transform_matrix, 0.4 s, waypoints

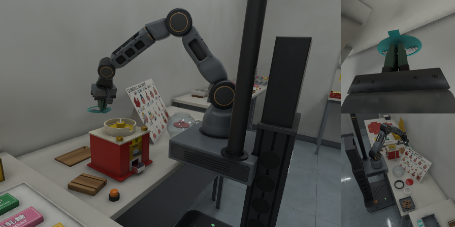R 552 185 195, 35 -13 -93, 34 94 0, 5. Base. Camera -221 855 464, 50 -82 -29, -85 -53 5
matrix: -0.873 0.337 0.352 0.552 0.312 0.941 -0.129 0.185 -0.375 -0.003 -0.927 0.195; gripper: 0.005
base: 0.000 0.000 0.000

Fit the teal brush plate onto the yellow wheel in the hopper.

matrix: -0.921 0.139 0.365 0.418 0.127 0.990 -0.056 0.236 -0.369 -0.005 -0.929 0.252; gripper: 0.000
